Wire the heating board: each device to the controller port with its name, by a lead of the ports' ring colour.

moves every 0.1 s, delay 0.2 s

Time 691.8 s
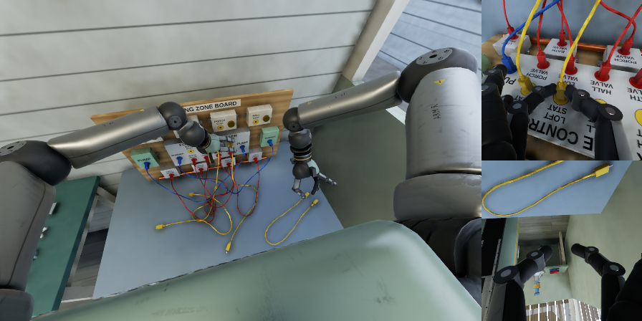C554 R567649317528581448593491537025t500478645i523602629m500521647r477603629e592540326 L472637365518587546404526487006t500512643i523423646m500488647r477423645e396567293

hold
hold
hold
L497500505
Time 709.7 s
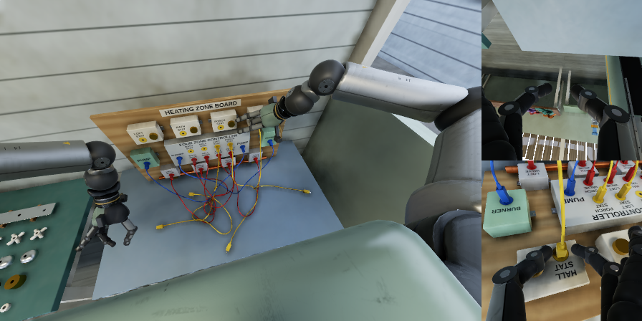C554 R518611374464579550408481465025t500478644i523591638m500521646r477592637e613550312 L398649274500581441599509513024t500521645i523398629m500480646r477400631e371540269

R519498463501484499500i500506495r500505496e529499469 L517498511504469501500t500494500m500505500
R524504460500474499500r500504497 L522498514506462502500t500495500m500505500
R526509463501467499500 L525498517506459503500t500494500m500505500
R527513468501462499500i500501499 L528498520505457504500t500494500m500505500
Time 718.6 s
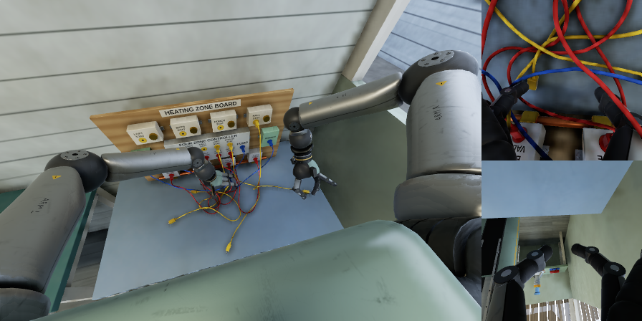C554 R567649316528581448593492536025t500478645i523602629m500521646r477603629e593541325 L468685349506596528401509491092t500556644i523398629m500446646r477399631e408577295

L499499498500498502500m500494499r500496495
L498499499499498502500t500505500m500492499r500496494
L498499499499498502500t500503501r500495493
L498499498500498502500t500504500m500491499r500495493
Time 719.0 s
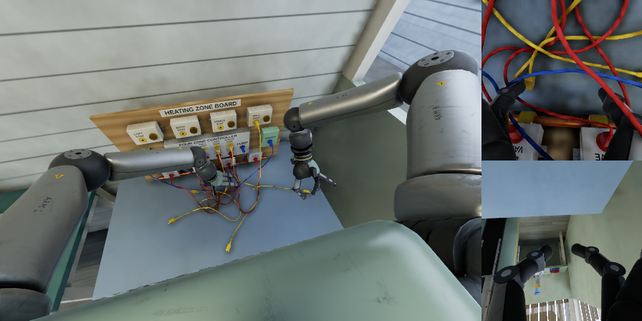C554 R567649316528581448593492536025t500478645i523602629m500521646r477603629e593541325 L467685349503596527401506489101t500561644i523398629m500442646r477397629e410577296

L498499498500498503500t500499501m500494500r500495492
Lt500501500m500491499r500495492
L499499498500499502500r500495492
Lt500501500m500494499r500495493
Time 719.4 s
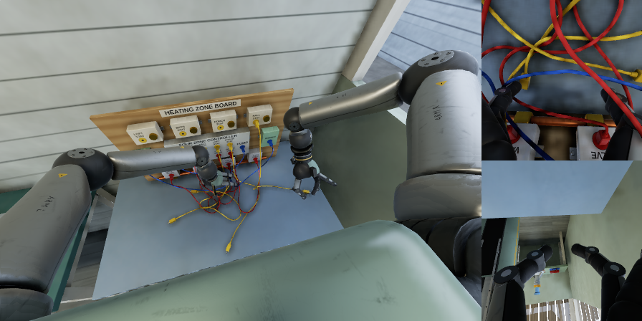C554 R567649316528581448593492536025t500478645i523602629m500521646r477603629e593541325 L466685348499596526401503485110t500564644i523398629m500436646r477395627e411577297

Lm500496499r500496493
Lm500498500r500496493
Lm500499500r500496494
Lt500500501m500499500r500497494
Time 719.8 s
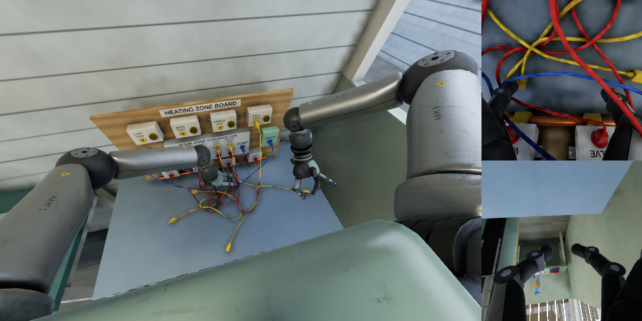C554 R567649316528581448593492536025t500478645i523602629m500521646r477603629e593541325 L466685348497596526401501485114t500565644i523397629m500433646r477392624e412577297

Lm500500499r500497494
L502500500r500497494
L505500500499499501500m500500499r500497494e511499504
L506501500m500499500r500497494
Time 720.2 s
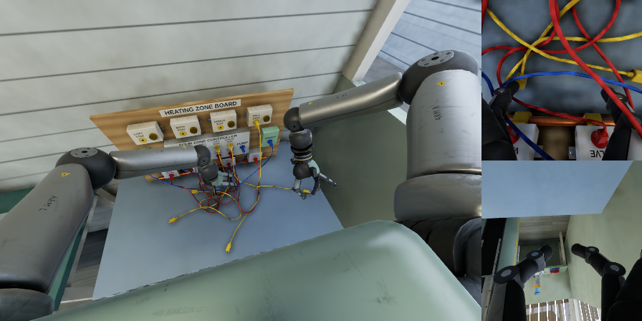C554 R567649316528581448593492537025t500478645i523602629m500521646r477603629e593541325 L466685348497596526401501485113t500565645i523397629m500434647r477392623e412577297

L506501500m500499500r500497494
L506502499r500497494
L505502500r500497494
L505503500r500497495
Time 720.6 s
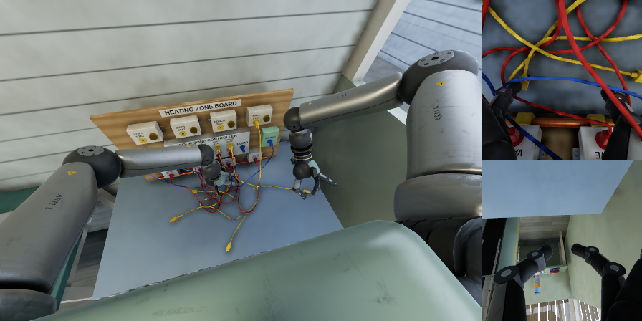C554 R567649316528581448593492537025t500478645i523602629m500521646r477603629e593541325 L468685349497597526401501484109t500565645i523397629m500438647r477392623e416577298

L505503500r500497495
L505504499m500496499r500497495
L504506499r500497494
L502506499m500495499r500497494
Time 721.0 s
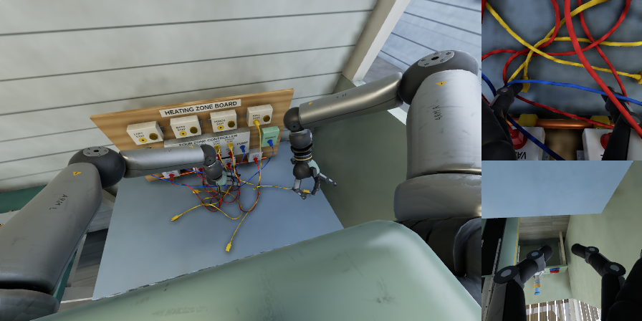C554 R567649316528581448593492536025t500478645i523602629m500521646r477603629e593541325 L470686350497597526401501483108t500565645i523397629m500439647r477392624e418578298

L499497498500500500500m500494499r500497494
L499496498t500500499r500497494
Lm500494498r500497494
Lr500497494
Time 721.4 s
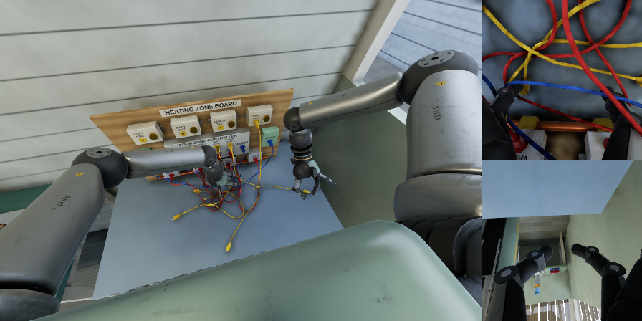C554 R567649316528581448593492536025t500478645i523602629m500521646r477603629e593541325 L470686350497597526401502483108t500565645i523397629m500439647r477392624e417579298

Lr500497495
Lr500497495
L500500498r500497495
L501501497499501500500m500494499r500497494
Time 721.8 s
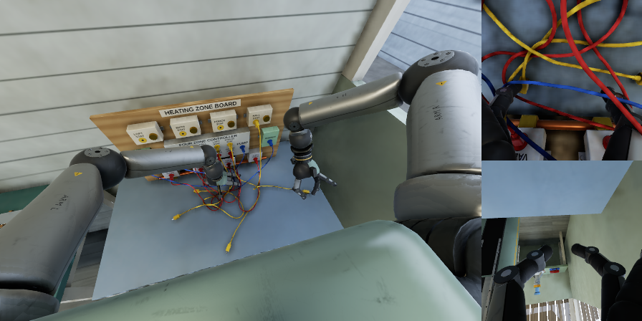C554 R567649316528581448593492537025t500478645i523602629m500521646r477603629e593541325 L470686350497597526401501483109t500564645i523397629m500438647r477392624e417578298

L501503495498501500500r500497494
L501504494r500497494
L501504494498500500500r500497495
L500505494r500497495
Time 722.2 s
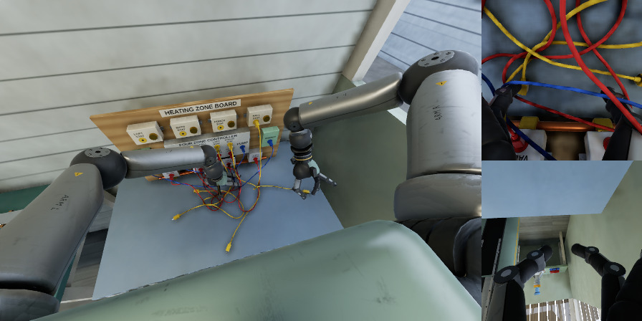C554 R567649316528581448593492536025t500478645i523602629m500521646r477603629e593541325 L471687349497597525401501484110t500565645i523397629m500437647r477392624e418579298

L500505495498500501500t500500501r500497495
L499506495498501501500m500496499r500497495
L498506495498501501500m500497499r500498495
L495505494r500498496
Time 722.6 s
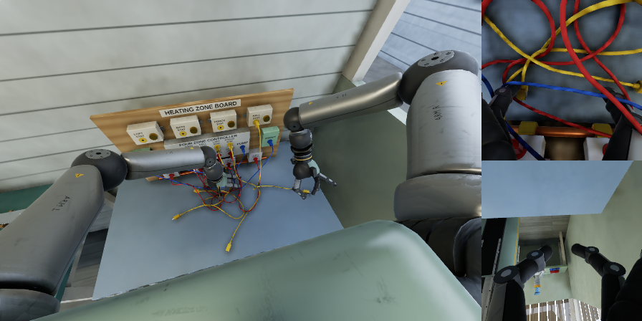C554 R567649316528581448593492536025t500478645i523602629m500521646r477603629e593541325 L471688347498597522401502484111t500565645i523397629m500436647r477392623e418580298

L494505495r500498496
L494505495i500501501r500499496
L493504495i500502502m500499500r500499497
L492503495i500503502r500499497
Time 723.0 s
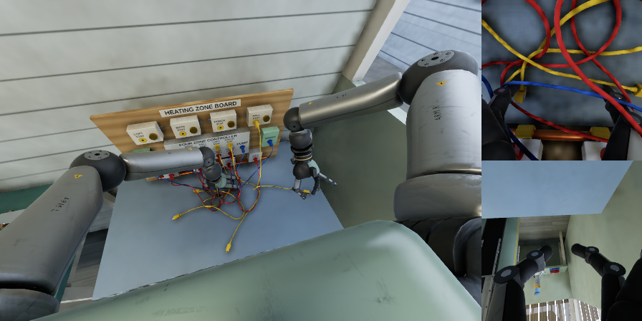C554 R567649316528581448593492536025t500478645i523602629m500521646r477603629e593541325 L469689347499598521401502484112t500565645i523397628m500434646r477391622e416580297

L491503496t500500499i500503503m500501500r500500498
L493504496i500503503m500502500r500500498
Li500504504m500503500r500500498
L496503496i500505504m500503501r500501499
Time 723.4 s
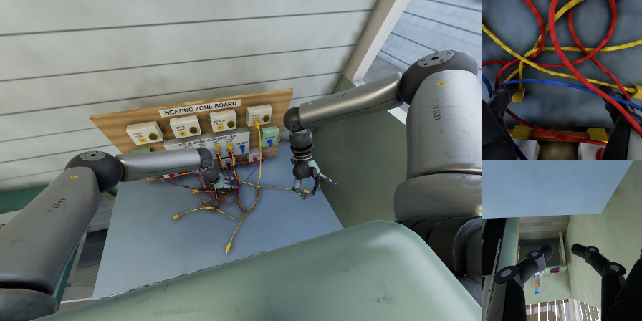C554 R567649316528581448593492536025t500478645i523602629m500521646r477603629e593541325 L467689346499598522401502484113t500564645i523397629m500434646r477391622e414580297

Lt500501500m500503501r500501499
Lm500503501r500501499
Li500502502r500504503
L495503496t500498501i500499500m500504501r500505505
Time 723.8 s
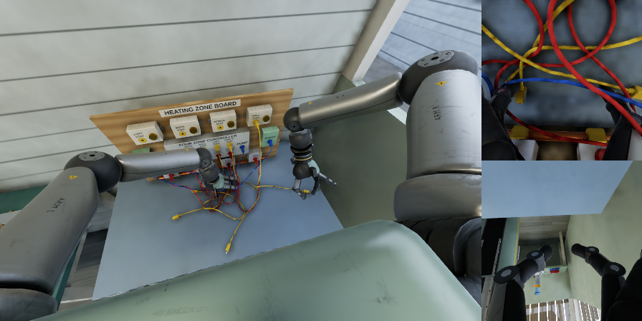C554 R567649316528581448593492536025t500478645i523602629m500521646r477603629e593541325 L467689346499598522401502484111t500565645i523398630m500436646r477391623e414580297

L494503496t500493501i500502502m500511502r500507507
L493503496t500494501m500511502r500506506
L493502496t500495501r500506505
L493502496t500496501i500502502m500507501r500505504
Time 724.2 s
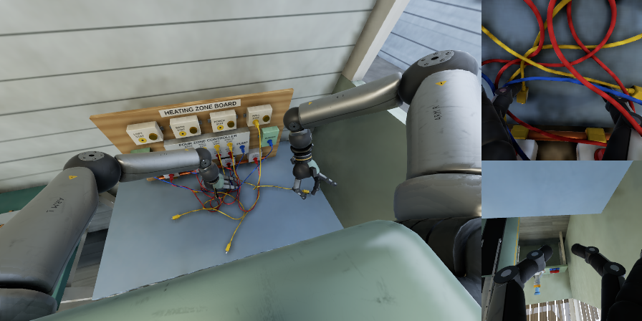C554 R567649316528581448593492536025t500478645i523602629m500521646r477603629e593541325 L467689346499598522401503484103t500562645i523398629m500441647r477395627e413580297

L493502496
L493502496t500496500m500506500r500505504
L493502496t500496500i500502502m500506500r500504504
L493503496t500496500m500506500r500504503
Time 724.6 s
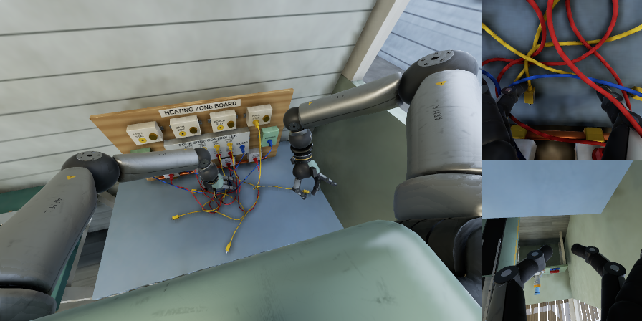C554 R567649316528581448593492536025t500478645i523602629m500521646r477603629e593541325 L466689345499598521401502484095t500558646i523399630m500446648r477398629e413580296

L492503496t500495500m500506500r500505504
Lt500495499m500506499r500506505
L493502496t500495499m500506499r500503503
L493502495t500494499m500508499r500504503
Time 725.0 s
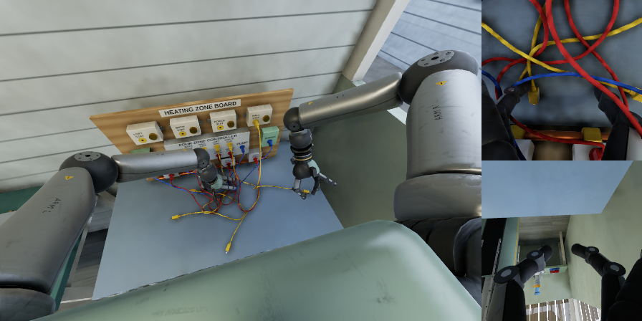C554 R567649316528581448593492537025t500478645i523602629m500521646r477603629e593541325 L465689345499598521401502484084t500553646i523398630m500451647r477399630e412580296

L493502496t500493499i500503503m500509499r500506505
L493502496t500491499i500504503m500511499
L493502496t500490499m500512499
L494502496t500490499i500504504m500513499r500506504
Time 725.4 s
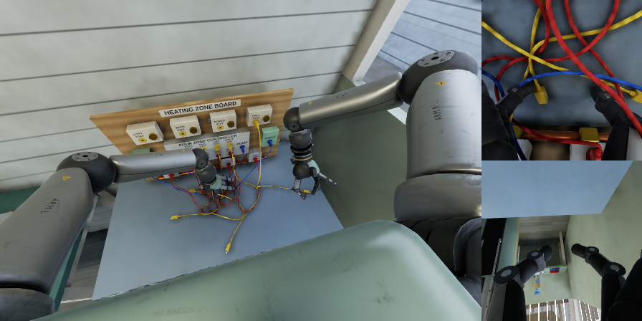C554 R567649316528581448593492536025t500478645i523602629m500521646r477603629e593541325 L464689345499598521401502484072t500548645i523398630m500458646r477400631e411580296

L494502496t500487499i500506505m500515498r500506505
L493502496t500486498m500515497r500506504
Lt500500501i500498498m500496502r500494495
L494502496t500501501m500493502
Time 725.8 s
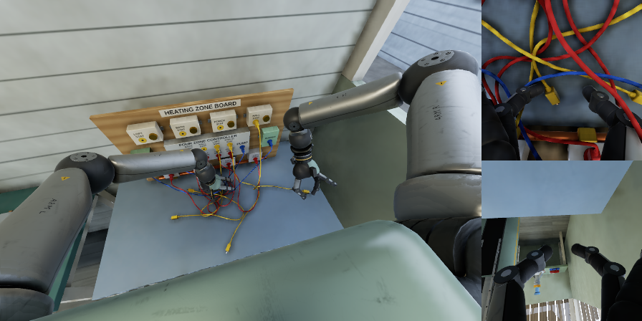C554 R567649316528581448593492536025t500478645i523602629m500521646r477603629e593541325 L463689344498598521401502484043t500534644i523400631m500474645r477403634e410579295

L494501496t500502502i500497497m500492503r500493494
L495500497i500499499m500496501r500496497
L495500498m500499501r500499499
L495501498t500496500i500501502m500504500r500501501
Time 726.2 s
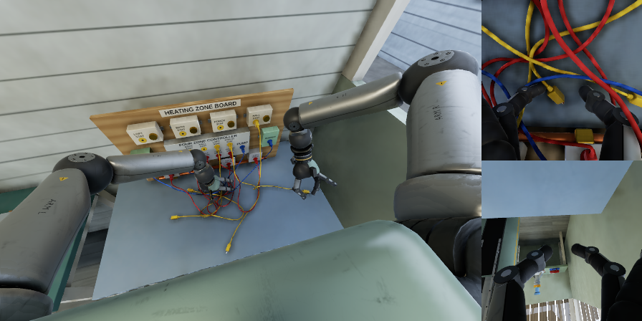C554 R567649316528581448593492536025t500478645i523602629m500521646r477603629e593541325 L462690343498598521401501484046t500533645i523396628m500469647r477396628e409579295

L495501497t500492498i500503503m500513497r500504504
Lt500479493i500506505m500532489r500506505
Lt500468487i500508507m500545477r500506505
Lt500505502i500499499m500492503r500501501
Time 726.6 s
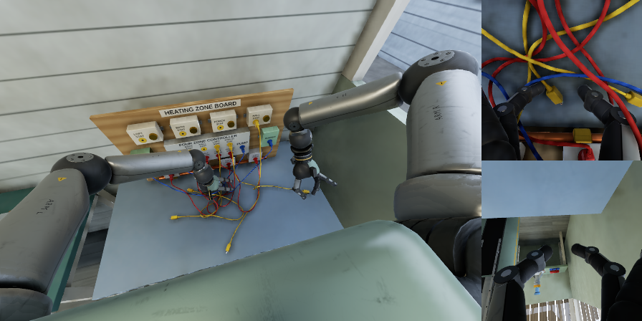C554 R567649316528581448593492536025t500478645i523602629m500521646r477603629e593541325 L461690343498598521401501484035t500528645i523396628m500475646r477396627e408579295

Lt500515505m500475509
Lt500517505m500466511
Lt500508502i500496496m500474505
L498500499i500497496m500483501
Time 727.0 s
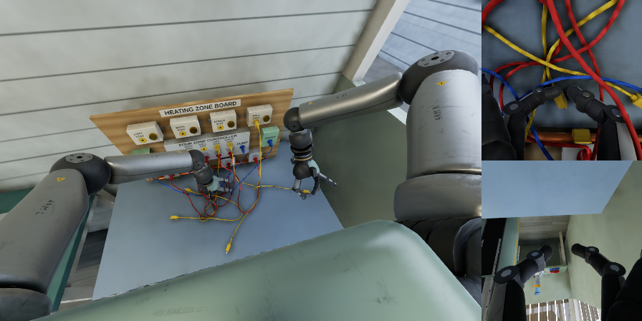C554 R567649316528581448593492536025t500478645i523602629m500521646r477603629e593541325 L461690343498598521401501484017t500521643i523399631m500486644r477397629e408579295

Lt500502500i500497496m500488501
Li500498497m500490500
Lt500492498i500501500m500513497r500502502
Lt500480493i500503503m500534489r500505504
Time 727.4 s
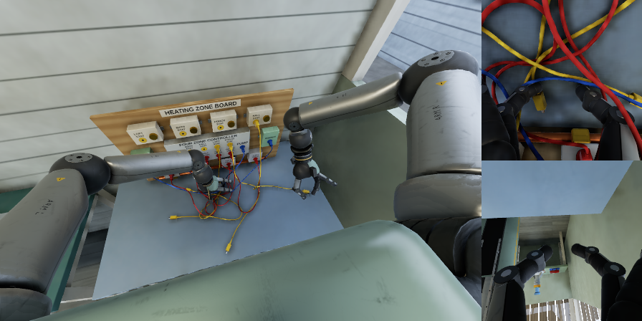C554 R567649316528581448593492536025t500478645i523602629m500521646r477603629e593541325 L460690343498598521401501484046t500528645i523397629m500465648r477396628e408579295

Lt500468486i500505504m500551476r500506506
Lt500507502i500496496m500496502r500499499
Li500497497
Li500496496r500497497
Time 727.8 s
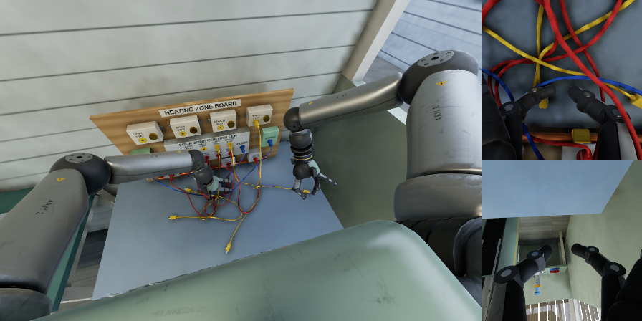C554 R567649316528581448593492537025t500478645i523602629m500521646r477603629e593541325 L460690343498598521401501484000t500512640i523400632m500494638r477400631e408579295

Lt500511502r500498498
Lt500508501m500494501r500499499
Li500501501m500495501
Lt500505501
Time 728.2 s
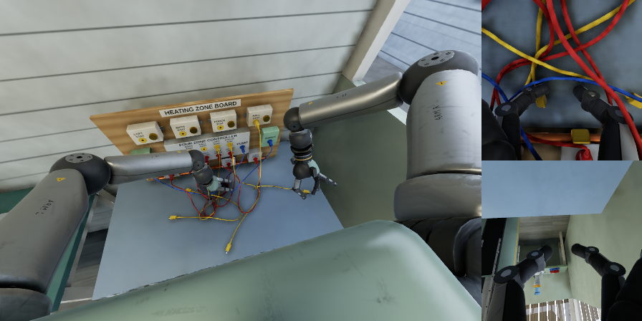C554 R567649316528581448593492537025t500478645i523602629m500521646r477603629e593541325 L460690343497598521401500484034t500527645i523395627m500475646r477396628e409579295

Li500502502r500501501
Li500502502
Lt500502500i500502502m500498500
Lt500501500i500502502r500501501
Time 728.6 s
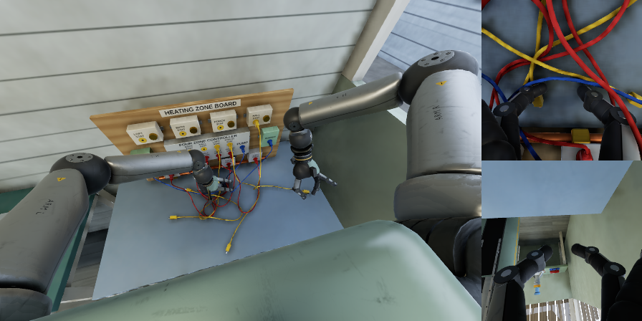C554 R567649316528581448593492536025t500478645i523602629m500521646r477603629e593541325 L460690343497598521401500485040t500530645i523396627m500472647r477396628e409579295

Lm500499500
L500497500502500500500t500496500i500501501m500505500
L501493500504501500500t500495500
L505491503506501499500t500495500e499493502
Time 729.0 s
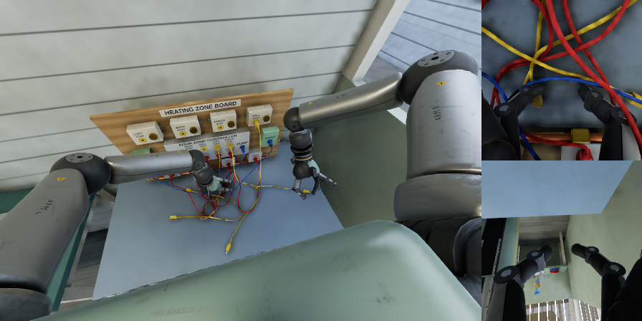C554 R567649316528581448593492536025t500478645i523602629m500521646r477603629e593541325 L460690343497598521401500484041t500531645i523397628m500472647r477397628e408579295

L510492506508501499500t500489497i500502502m500516495r500502502e503496503
L514495507509501500500t500499500i500501500m500501500r500501500
L516498508509502500500t500499500m500497501r500500499
L514500507508502500500t500502501i500499499m500492502r500499499
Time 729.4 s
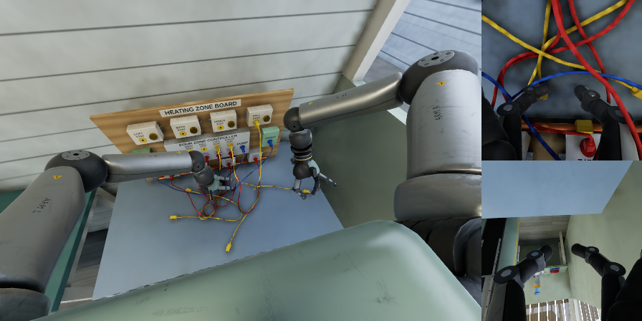C554 R567649316528581448593492537025t500478645i523602629m500521646r477603629e593541325 L463687345498596529401502486027t500525645i523397629m500480646r477397629e408577295

L510503505506501500500m500494501
L506504502504500500500
L503503500m500496500
hold
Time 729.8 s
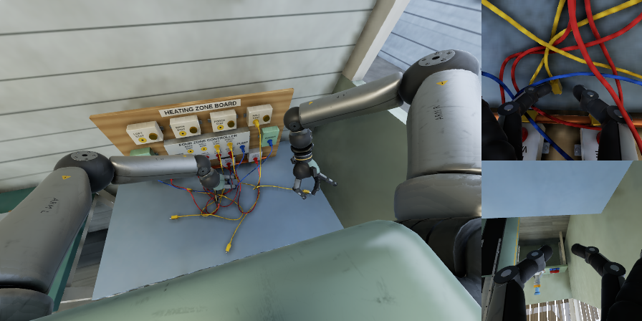C554 R567649316528581448593492536025t500478645i523602629m500521646r477603629e593540325 L469687349498592540401503488029t500524645i523397629m500478647r477397629e411580296

Lm500497501
L500500499m500498501
hold
Lt500499500
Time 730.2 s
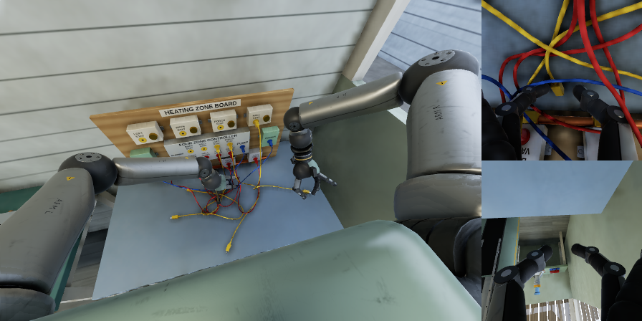C554 R567649316528581448593492536025t500478645i523602629m500521646r477603629e593541325 L469688349498591541401503488031t500525645i523397629m500476646r477397629e412580296

L500501499500497500500t500498500m500504500
L502502501500493500500t500494498i500501501m500510497r500501501
L503503502501490501500t500484495i500505504m500524491r500506505
L502503502500489501500t500500501i500501501m500499500r500500501
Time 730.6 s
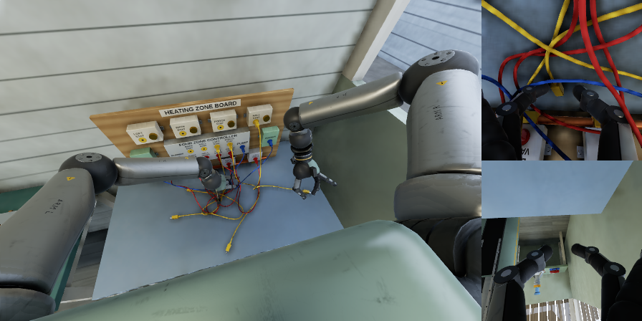C554 R567649316528581448593492536025t500478645i523602629m500521646r477603629e593541325 L470688349498591541401504486030t500524645i523397629m500476647r477397629e412580296

L502503501500490501500i500499499m500492503r500499499
L501503500500493501500t500506502m500489504
L501502500500496501500t500503501m500492503
L500502499500498500500m500493502r500499499
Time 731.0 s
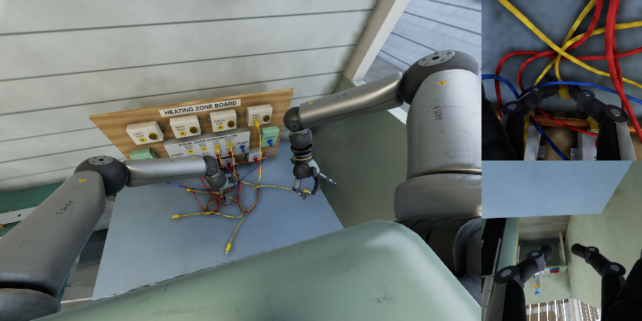C554 R567649316528581448593492536025t500478645i523602629m500521646r477603629e593541325 L470689350491591540404503472018t500520644i523399630m500484645r477399631e417584296

Lt500502500
hold
hold
Lm500497501
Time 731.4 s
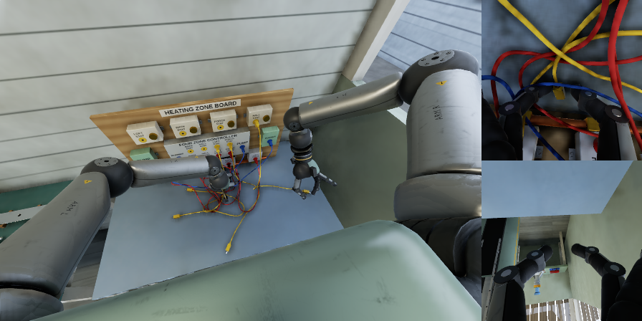C554 R567649316528581448593492536025t500478645i523602629m500521646r477603629e593541325 L471689351489591540405503468025t500521645i523398629m500478647r477398629e419585296

L499501499t500502501m500498500
L498501500500498500500
L498500501500495500500
L498500502t500503501m500499500
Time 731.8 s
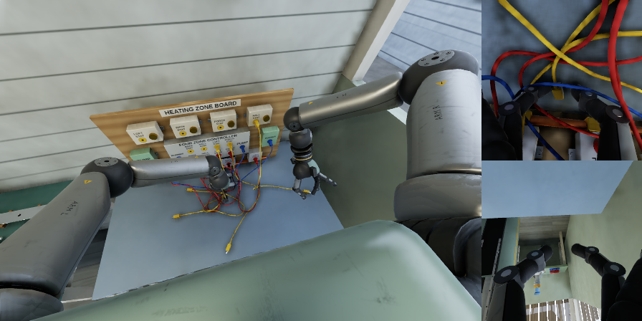C554 R567649316528581448593492537025t500478645i523602629m500521646r477603629e593541325 L471689351489591540405503468026t500522644i523398629m500478647r477398629e419585296

L498500502500498500500
hold
L498500500m500499500
Lt500501501
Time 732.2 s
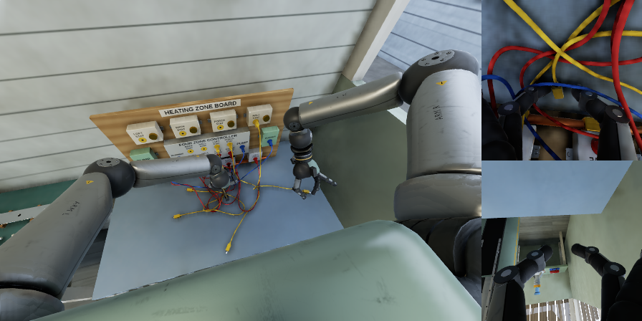C554 R567649316528581448593492536025t500478645i523602629m500521646r477603629e593541325 L470689351487591539407503463026t500522645i523398629m500478647r477398629e420586296

Lt500496500m500504500
Lt500495500m500505500
Lt500494500m500505500
Lt500495500m500505500
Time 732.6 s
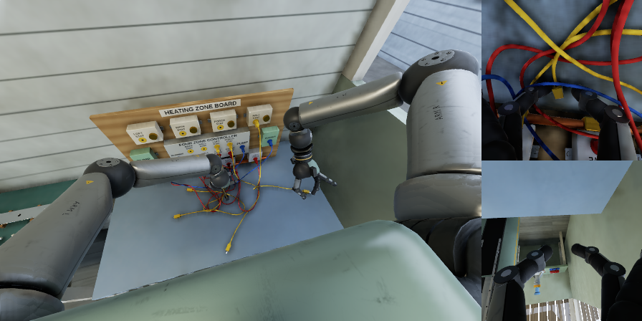C554 R567649316528581448593492537025t500478645i523602629m500521646r477603629e593541325 L470689351487591539407503463024t500521645i523398629m500480647r477398629e420586296

Lt500495500m500505500
Lt500495500m500506500
Lt500495500m500506500
Lt500497499m500506498
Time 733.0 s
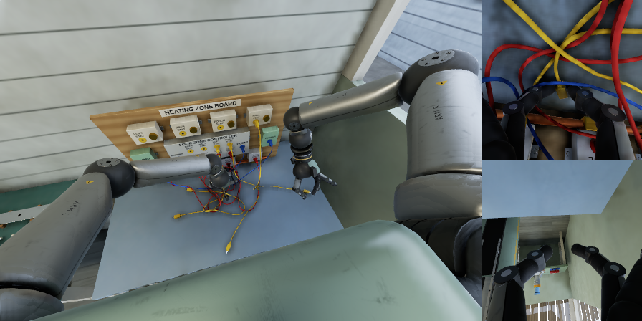C554 R567649316528581448593492536025t500478645i523602629m500521646r477603629e593541325 L470689352487591539407503463014t500516645i523398629m500485647r477398629e420586296

Lt500480491i500503503m500530484r500503503
Lt500467480i500506505m500547465r500505505
Lt500461473i500506505m500553453r500506505
Lt500463474i500506505m500552455r500506505
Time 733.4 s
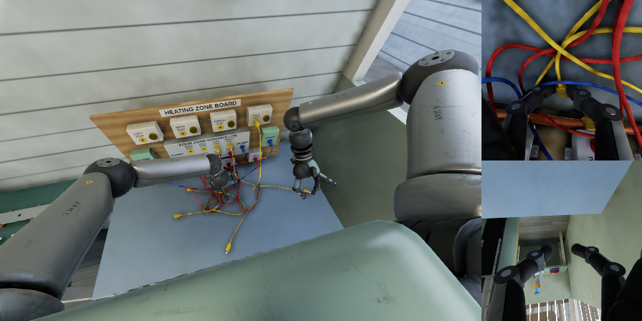C554 R567649316528581448593492536025t500478645i523602629m500521646r477603629e593541325 L470689352487591539407503463009t500514645i523398630m500487647r477398630e420586296

Lt500465476i500506505m500550458r500506505
Lt500464474i500507505m500552454r500506505
L499500499i500507505r500506505
Lt500464475r500506505
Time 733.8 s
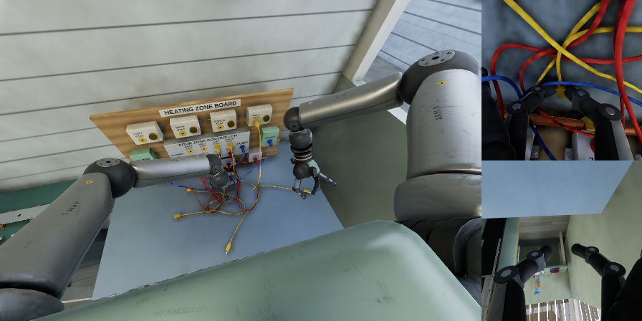C554 R567649316528581448593492536025t500478645i523602629m500521646r477603629e593541325 L470689352487591539407503463006t500512644i523405636m500487646r477403634e420586296

Li500505503
hold
Li500502501r500504502
Li500502501r500505503
